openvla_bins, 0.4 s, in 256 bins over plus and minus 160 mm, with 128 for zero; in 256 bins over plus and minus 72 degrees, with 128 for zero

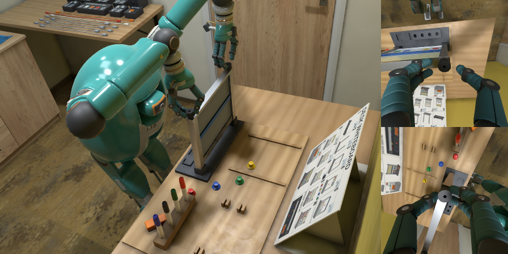R -2 -50 1092, 27 77 58, -95 11 29, 18, tips 0 -19 145, 12 16 147, -12 16 146. L 131 -237 1261, 13 76 64, 59 -58 56, 45, tips 0 32 145, 12 -31 147, -12 -31 146. Base. Camera 980, -14 -75 -65

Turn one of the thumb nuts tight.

128 131 129 135 119 137 6 128 128 128 128 128 128 128 128 128 128 128 128 128 128 128 92 128 128 128 128 128 128 128 128 128 128 128 128
